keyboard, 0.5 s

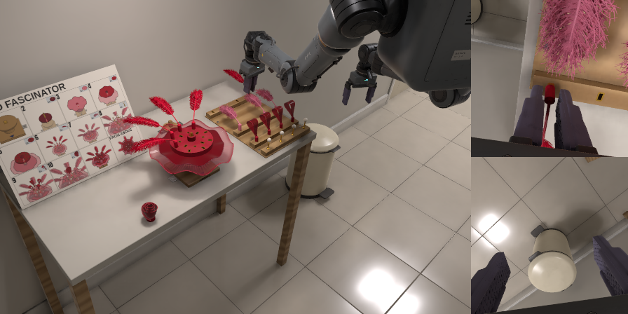R 544 881 1474, 0 100 0, -97 0 -23, 94. L 101 851 1474, -5 100 5, -72 0 -70, 17. Base. Camera 1703, 3 63 77, 100 -5 0

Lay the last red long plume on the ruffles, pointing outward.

L> a1 f10 w1 x7
